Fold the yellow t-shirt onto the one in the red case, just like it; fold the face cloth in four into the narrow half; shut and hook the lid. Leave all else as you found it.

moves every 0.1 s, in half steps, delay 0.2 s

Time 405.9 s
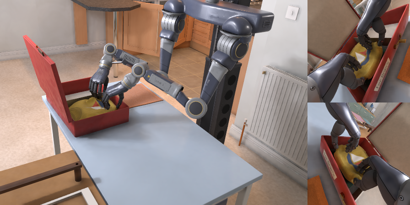C529 R445675582502600492462493408018t516533623i521567625m504567625r487565621l472567609e518658606 L462674556494600502600505503028t515475624i521431625m504431625r488431621l473430609e556652522

R501474498502500497500 L503474499502500497500
R501474498503500495500 L501472498505498496500
R499472502503502495500t500499501 L502472497505498496500
R496470502503502495500 L501472494505498496500
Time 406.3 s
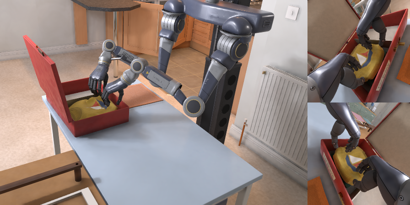C529 R445669582506600494462496408027t515526624i521568625m504568626r487569621l472571609e514656603 L462668556498600505600502503028t515475624i521431625m504431625r488431621l473430609e553650520

R495468501503502495500e472478476 L501470494507496497500
R493468503504504493500 L502468489505496496500
R492466505504504493500 L503466488505498496500
R490464506503502495500 L504464486506498494500
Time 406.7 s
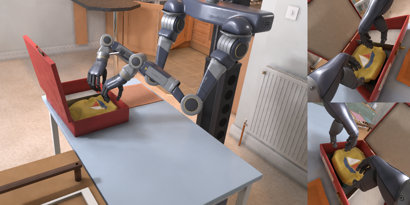C529 R443662582510599496460501408028t515525625i521568625m504568626r487569621l472571609e508652599 L462662555501600509600499506028t515475624i521431625m504431625r488431621l473430609e550647519

R485460505504502498500 L502462485506498494500
R483462506503504499500e457500537 L503468488504498498500
R491474504502502497500e459522585 L503476490504498498500
R500486504501500494500e468516577 L502478492
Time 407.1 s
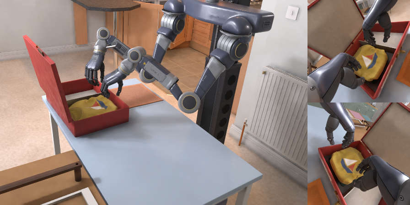C529 R440655583512599498458504409028t515525625i521568625m504568626r487569621l472571609e500649600 L463655552504599512600495507028t515475624i521431625m504431625r488431621l473430609e547644518

R498482503500502496500e472502551 L501478491501498498500
R491468504500502496500e457492556 L502468485504498498500
R488462505503502495500e448484564 L504462481505498496500
R492476505e467486543 L503474488504498498500
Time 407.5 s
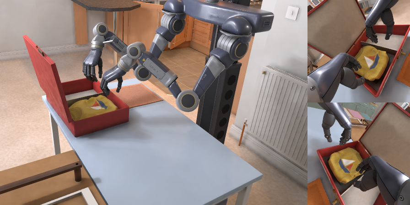C529 R438649584516599500457507410028t515525625i521568625m504568626r487569621l472571609e492650615 L463649550505599515599493508028t515475624i521431625m504431625r488431621l473430609e544641516

hold
hold
hold
B500496500
